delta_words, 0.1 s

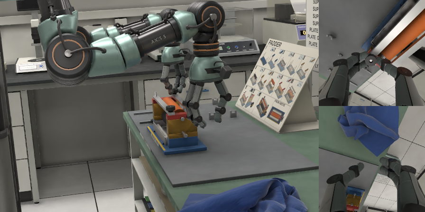R 97 316 1192, 0 100 0, -84 0 -55, 36, tips 0 -27 145, 12 26 147, -12 26 147. L 30 358 1757, 0 100 0, -65 0 -76, 17, tips 0 17 145, 12 -16 146, -12 -17 146. Base. Camera 1332, -1 23 97, 100 5 0

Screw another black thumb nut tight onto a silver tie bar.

R right 0t500501500i500500500m500500500 L left 1 up 1 away 2 cw 29 close 15t500477489i500518493m500517493 B500500500
